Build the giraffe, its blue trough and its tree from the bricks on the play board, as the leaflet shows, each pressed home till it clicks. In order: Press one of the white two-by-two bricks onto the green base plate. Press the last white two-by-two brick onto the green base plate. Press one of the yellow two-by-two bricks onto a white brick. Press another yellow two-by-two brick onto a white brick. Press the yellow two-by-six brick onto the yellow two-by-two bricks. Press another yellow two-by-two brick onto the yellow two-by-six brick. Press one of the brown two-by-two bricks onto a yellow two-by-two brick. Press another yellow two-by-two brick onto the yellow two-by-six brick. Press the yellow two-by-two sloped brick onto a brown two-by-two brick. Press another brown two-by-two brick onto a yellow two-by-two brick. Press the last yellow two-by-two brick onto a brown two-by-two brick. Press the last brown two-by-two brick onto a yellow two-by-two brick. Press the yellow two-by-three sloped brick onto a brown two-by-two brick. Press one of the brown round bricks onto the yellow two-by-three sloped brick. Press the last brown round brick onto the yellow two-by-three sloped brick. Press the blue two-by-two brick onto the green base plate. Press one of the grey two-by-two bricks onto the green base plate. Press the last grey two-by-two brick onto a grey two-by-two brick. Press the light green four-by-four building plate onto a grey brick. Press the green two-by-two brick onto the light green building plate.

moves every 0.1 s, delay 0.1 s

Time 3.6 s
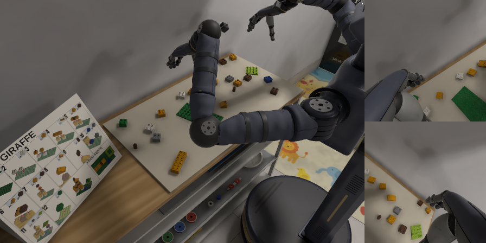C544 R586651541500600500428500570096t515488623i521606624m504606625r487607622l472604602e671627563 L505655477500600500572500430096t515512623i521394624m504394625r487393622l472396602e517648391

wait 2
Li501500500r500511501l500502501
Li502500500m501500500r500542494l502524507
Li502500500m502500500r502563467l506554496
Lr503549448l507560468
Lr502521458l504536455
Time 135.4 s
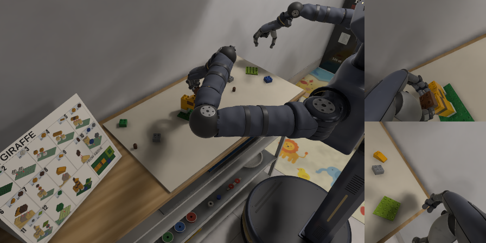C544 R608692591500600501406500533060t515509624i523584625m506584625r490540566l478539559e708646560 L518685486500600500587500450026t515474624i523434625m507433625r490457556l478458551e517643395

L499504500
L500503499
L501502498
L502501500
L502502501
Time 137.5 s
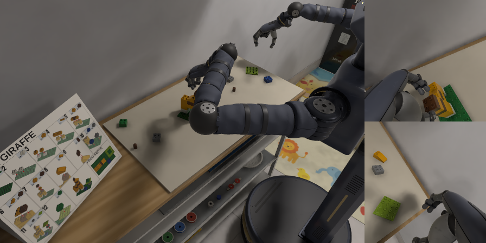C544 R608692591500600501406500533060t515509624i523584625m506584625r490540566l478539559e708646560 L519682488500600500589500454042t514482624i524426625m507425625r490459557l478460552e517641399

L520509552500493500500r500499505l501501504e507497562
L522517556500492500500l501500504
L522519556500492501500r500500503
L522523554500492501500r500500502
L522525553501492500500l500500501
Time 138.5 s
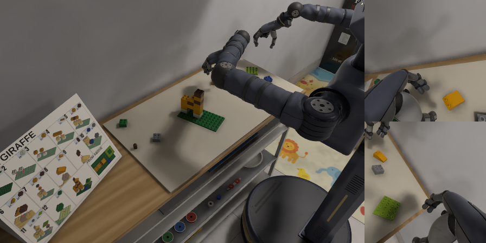C544 R608692591500600501406500533060t515509624i523584625m506584625r490540566l478539559e708647560 L541704544500600499598500479044t515483624i524424625m507424625r490460566l479461560e542651463

L503519508
L500511502
L499504500500500500500
hold
L500499500
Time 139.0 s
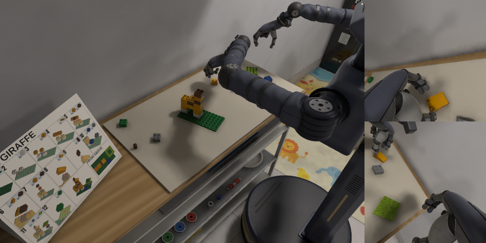C544 R608692591500600501406500533060t515509624i523584625m506584625r490540566l478539559e708647560 L542710547500600500598500481044t515483624i524424625m507424625r490460566l479461560e545654465

L500501500
L499508499500499500500
L499516499500498500500
L500519499
L500516499
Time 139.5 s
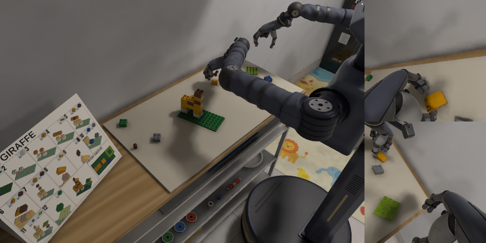C544 R608692591500600501406500533060t515509624i523584625m506584625r490540566l478539559e708647560 L542715547500600500598500483044t515483624i524424625m507424625r490460566l479461560e545656465

L500510500t500495500i500503500m500502500l500500499
L500505500t500497500m500503500l501500500
L501502500t500495500i500505500m500504500
Lt500496500i500505500m500504500
Li500505500m500504500
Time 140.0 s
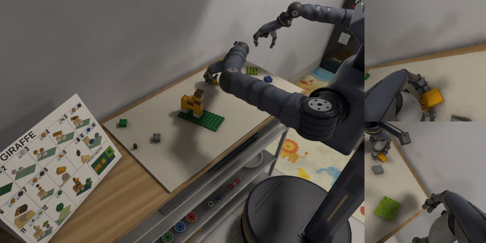C544 R608692591500600500406500533060t515509624i523584625m506584625r490540566l478539559e708647560 L542719547500600500598500483034t515478624i524429625m506429625r490460566l479461560e546659465

Lt500496500i500505500m500504500
Lt500496500i500505500m500504500
Lt500501500i500501500m500504500
Lt501493499i500504499m500502500
Lt502482495i499508497m499506497r500499498l500500498
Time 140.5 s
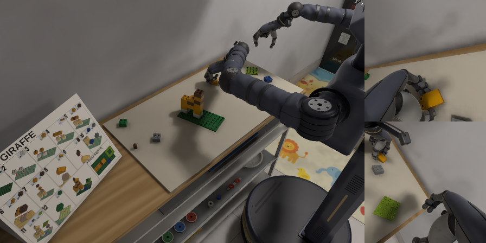C544 R608692591500600500406500533060t515509624i523584625m506584625r490540566l478539559e708647560 L542719547500600500598500483029t515477625i524433626m507433625r490460566l479461560e546659465

Lt503471491i498513496m499510496r500500497
Lt503472490i498514496m499512495r500500497l500500497
Lt502472491i498515496r500500497
L499498499t502473491m500513495r500500497l501500498
L499489498500501500500r500500497l501499498
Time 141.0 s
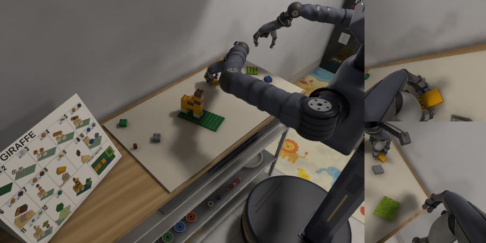C544 R608692591500600500406500533060t515509624i523584625m506584625r490540566l478539559e708647560 L542719547500600500598500483026t515474624i523433625m506433625r490460562l479461556e546659465

L498478495500505500500r500500497l500499498e489485492
L493470484500515500500e472480474
L488465471500525500500r500499497l500500498e458476456
L485465462500532499500
L485468459500535499500l500499498
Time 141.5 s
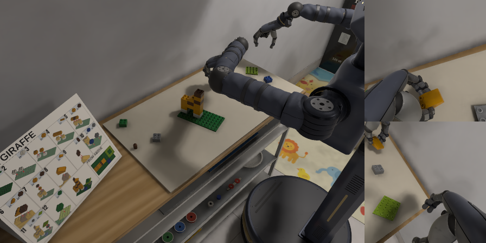C544 R608692591500600500406500533060t515509624i523584625m506584625r490540566l478539559e708647560 L537703536500600500587500451026t515474624i523434626m506433625r490459557l479460553e530649448

L485470459500537499500
L485472459500538500500r499499499l500499499e474489433
L484473459500538500500e481490433
L483475458500537499500e488494438
L483477458499537499500r500498499e493498442
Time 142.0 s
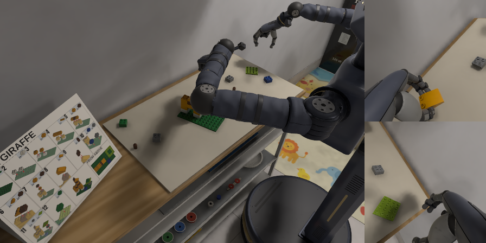C544 R608692591500600500406500533060t515509624i523584625m506584625r490540566l478539559e708646560 L529688514500600500536500407026t515474624i523434626m506433625r490458556l478458551e517643413

L484477459500538499500e498499451
Re500501499 L484480458500539499500
L483483459500538499500
L484487463500534499500
L487495468500530499500
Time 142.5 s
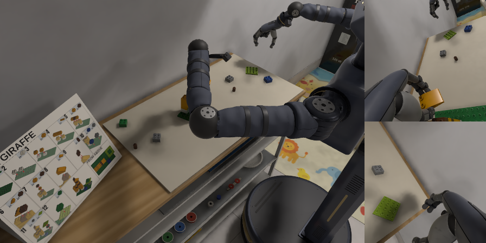C544 R608692591500600500406500533060t515509624i523584625m506584625r490540566l478539559e708646560 L521678492500600500470500405026t515474624i523434626m506433625r490457556l478458551e517644393

L491503478500521499500
L495510488500512499500
L498508495499505500500
hold
hold
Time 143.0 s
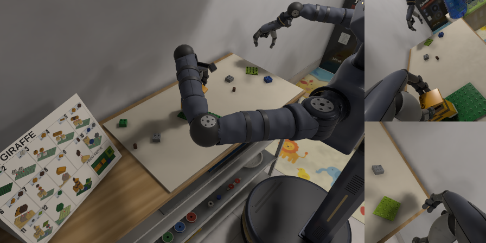C544 R608692591500600500406500533060t515509624i523584625m506584625r490540566l478539559e708646560 L518681486500600500450500413026t515474624i523434626m506433625r490457556l478458551e517647390

L500500500
L500501500
L500503499500499500500
L500504498500498500500
L500505499
L500505501
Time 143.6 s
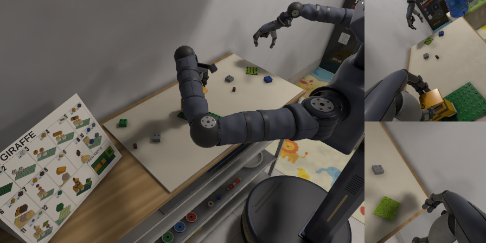C544 R608692591500600501406500533060t515509624i523584625m506584625r490540566l478539559e708646560 L518682485500600500452500413026t515474624i523434626m506433625r490457556l478458551e517647389

L499503500
L499502498
L500501498
L502502499
L501504500
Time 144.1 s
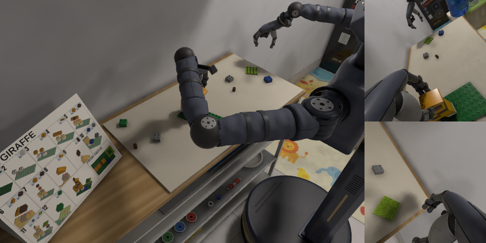C544 R608692591500600501406500533060t515509624i523584625m506584625r490540566l478539559e708646560 L518683485500600500452500412026t515474624i523434626m506433625r490457556l478458551e518648389

L500507500
L500509500
L500510500
hold
L500508500
hold
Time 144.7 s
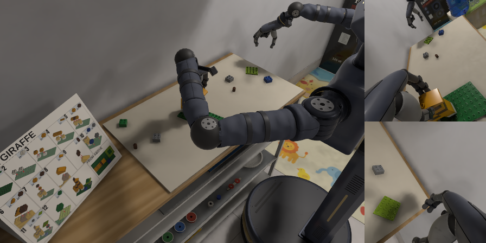C544 R608692591500600501406499533060t515509624i523584625m506584625r490540566l478539559e708646560 L518684485499600501452500412026t514474624i523434625m506433624r490457556l478458551e518648389

hold
L500504500t502486496i499507498m500506498
L500501500t500501500i500501500m500501500
L500500500t500501500i500499500m500499500
L500498500t500502500i500497500m500497500
L500488499t500503500i500496500m500496500
L501477501t500499500i500499500m500500499
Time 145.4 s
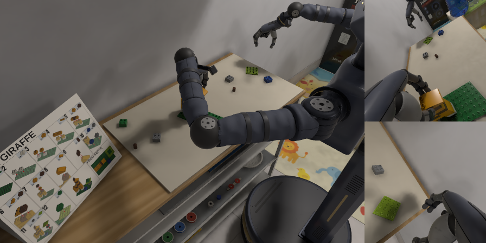C544 R608692591500600501406500533060t515509624i523584625m506584625r490540566l478539559e708646560 L518682485500600500452500413033t514478624i523431626m507430625r490457556l478458551e517648389

L505472505500499500500m500502500r500501502l500501502
L512476512500497500500r500504503l500501504
L524491525500494500500m500500501r500501505l500501503e498492519
L536508537500492500500r500501503l501501505e498494525
L543521543500491500500r500499505
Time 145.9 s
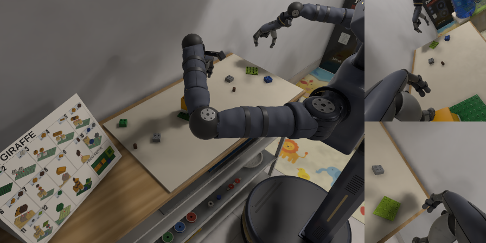C544 R608692591500600501406500533060t515509624i523584625m506584625r490540566l478539559e708646560 L526674493500600500457500410030t515476624i523431626m507431625r490459560l478460555e517644394

L545526544500490500500l501501503
L545530544501490500500r500499503l500500502
L544533543501490500500r500500502e504506543
L543537542501491500500l500500501e507506545
L541538540501491500500r500501501
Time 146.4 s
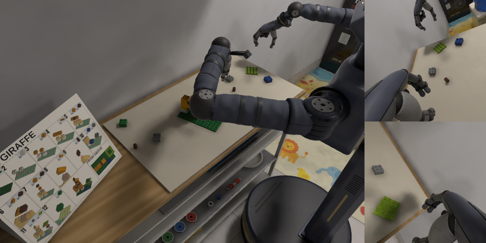C544 R608692591500600501406500533060t515509624i523584625m506584625r490540566l478539559e708646560 L552691519500600500475500403030t515476624i523431626m507431625r490459565l478461559e518645421

L535538535501492500500r500501501
L528535528501493500500
L517530517
L508523508500498500500
L503513503
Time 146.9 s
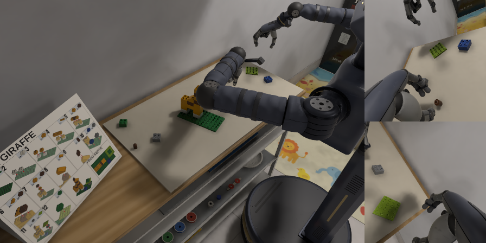C544 R608692591500600501406500533060t515509624i523584625m506584625r490540566l478539559e708646560 L564708532500600500485500401030t515476624i523431626m507431625r490460566l478461560e524653436

hold
hold
hold
L500509499
L500518499
L500520499e501506501
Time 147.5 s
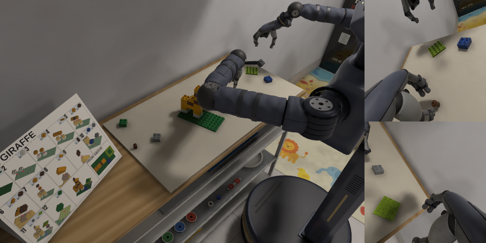C544 R608692591500600501406500533060t515509624i523584625m506584625r490540566l478539559e708646560 L565710532500600500485500401030t515476624i523431626m507431625r490460566l478461560e524655437

L500516500i500501500e501505501
L500510500t501495499i500503499m500502499
L500505500t500497500i500504500m500503500
Lt500496500i500505500m500504500
Lm500504500
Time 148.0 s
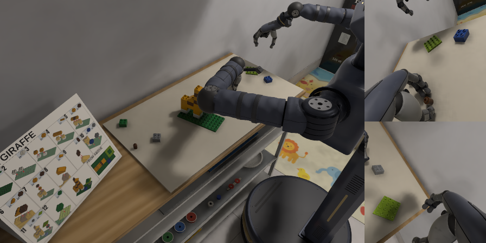C544 R608692591500600501406500533060t515509624i523584625m506584625r490540566l478539559e708646560 L565718532500600500485500401024t515473624i523434625m507433625r490460566l478461560e524658437

L500500500t500497500i500505500m500505500
Lt500497500i500505500m500504500
Lt500496500i500505500m500504500
Lt500496500i500505500m500504500
Lt500496500i500505500m500504500
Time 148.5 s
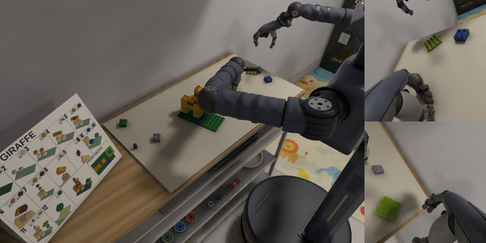C544 R608692591500600501406500533060t515509624i523584625m506584625r490540566l478539559e708646560 L565718532500600500485500401013t515468624i524442626m507440625r490460566l478461560e524658437

Lt500501500i500506500m500505500
Lt500498499i500502499m500501499
Lt501490497i499504498m499503498r500500498l501500499
Lt502482494i498505497m499504497r500500497l501500497
Lt502482494i498507497m499506497r500500497
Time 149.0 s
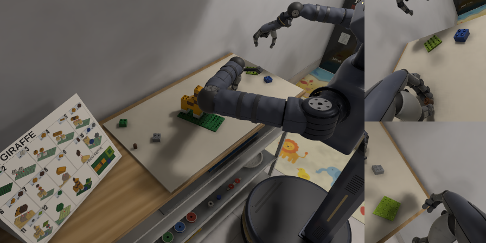C544 R608692591500600500406500533060t515509624i523584625m506584625r490540566l478539559e708646560 L565718532500600500485500401008t515467624i524444625m506442625r490460565l479461559e524658437

Lt502484495i498508497m500507497r500500497l501500497
L500498500t501486496i498509497r500500497
L499489499500499500500r500500497l500500498
L496478496501498500500r500500497l500500498
L486468486500492500500
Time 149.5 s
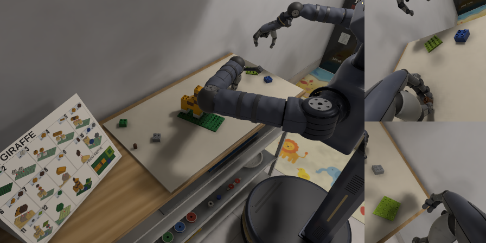C544 R608692591500600500406500533060t515509624i523584625m506584625r490540566l478539559e708646560 L564715532500600500486500401007t515465624i523444626m506442625r490460560l479461555e524656436

L476461476500485500500t501485495r500499498l500499498
L468459469500481500500e487474466
L465460465500479500500
L463463463499477500500r499499498l500499499
L462465463499476500500
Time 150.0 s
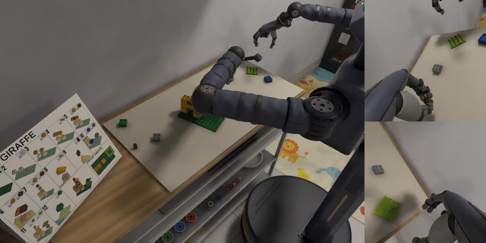C544 R608692591500600500406500533060t515509624i523584625m506584625r490540566l478539559e708647560 L549694517500600501517501402007t515465624i523444626m506442625r491459558l479460552e518644417

L461466462499476500500
L460468461499476500500r500498499l500499499e499483463
L459470461499476500500e501483464
L460473461499476500500
L463480465499477500500
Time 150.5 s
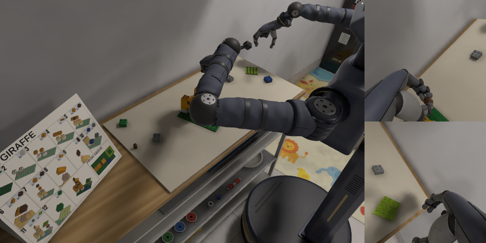C544 R608692591500600500406500533060t515509624i523584625m506584625r490540566l478539559e708646560 L528677496500600501558501419007t515465624i523444626m506442625r490457556l478458551e517637397

L468488470499481500500
L478499480499487500500
L488508489500493500500
L495508495500497500500
L499503498499499501500
